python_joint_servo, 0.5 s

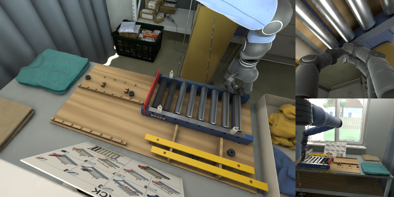R joints 89 21 -111 114 -59 0 -45, 560 64 106, -16 19 -97, -70 -71 -2, 4, tips 0 -15 176, 15 5 176, -15 17 178. Torso joints 818. Base. Camera 1105 -225 653, -57 -14 -81, -24 97 0
arm.servo_j([1.557, 0.363, -1.942, 1.986, -1.037, -0.007, -0.787])
arm.gripper.move(0.004)
arm.move_thumb(0.000, -0.015, 0.176)
arm.move_index(0.015, 0.005, 0.176)
arm.move_middle(-0.015, 0.017, 0.178)
torso.move(0.818)
base.move(0.000, 0.000, 0.000)

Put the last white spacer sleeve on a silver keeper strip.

arm.servo_j([1.558, 0.360, -1.954, 1.984, -1.024, -0.013, -0.788])
arm.gripper.move(0.002)
arm.move_middle(-0.015, 0.016, 0.178)
